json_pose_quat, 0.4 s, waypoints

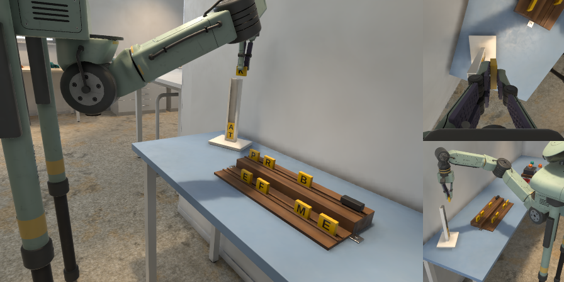R 717 243 1088, -1 -1 -100, -80 -61 1, 9. Base. Camera 248 -659 1127, 36 88 -32, 93 -36 6
{"arm": {"position": [0.717, 0.243, 1.088], "rotation": [0.005, 0.896, -0.444, -0.004], "gripper": 0.009}, "base": [0.000, 0.000, 0.000]}

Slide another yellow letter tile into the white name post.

{"arm": {"position": [0.726, 0.297, 1.086], "rotation": [0.000, 0.897, -0.442, -0.001], "gripper": 0.000}}
